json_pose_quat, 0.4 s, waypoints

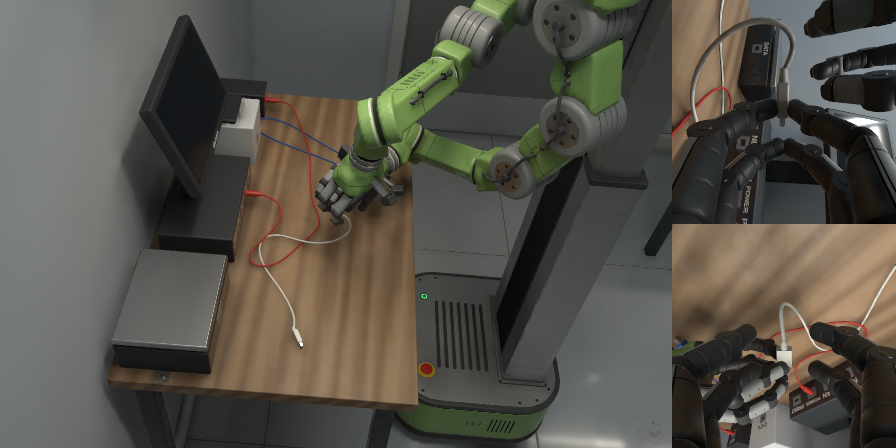R 408 214 149, 17 -17 -97, 70 71 0, 42, tips 19 -29 147, 18 29 147, -18 29 147, -18 -29 147. L 446 163 117, 69 72 -5, 3 4 100, 3, tips 18 8 146, 18 -11 147, -18 -5 145, -18 5 145. Base. Camera 419 1145 1086, 0 -69 -73, -100 -7 6
{"right": {"position": [0.408, 0.214, 0.149], "rotation": [0.112, 0.375, 0.919, -0.045], "gripper": 0.042, "thumb": [0.019, -0.029, 0.147], "index": [0.018, 0.029, 0.147], "middle": [-0.018, 0.029, 0.147], "ring": [-0.018, -0.029, 0.147]}, "left": {"position": [0.446, 0.163, 0.117], "rotation": [0.261, 0.269, 0.672, 0.639], "gripper": 0.003, "thumb": [0.018, 0.008, 0.146], "index": [0.018, -0.011, 0.147], "middle": [-0.018, -0.005, 0.145], "ring": [-0.018, 0.005, 0.145]}, "base": [0.000, 0.000, 0.000]}

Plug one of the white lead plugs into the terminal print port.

{"right": {"position": [0.412, 0.209, 0.137], "rotation": [0.111, 0.371, 0.921, -0.044], "gripper": 0.032, "thumb": [0.019, -0.024, 0.147], "index": [0.018, 0.024, 0.147], "middle": [-0.018, 0.024, 0.147], "ring": [-0.018, -0.024, 0.147]}, "left": {"position": [0.447, 0.164, 0.117], "gripper": 0.000, "thumb": [0.018, -0.006, 0.140], "index": [0.018, 0.010, 0.137], "middle": [-0.018, 0.011, 0.136], "ring": [-0.018, -0.010, 0.136]}}
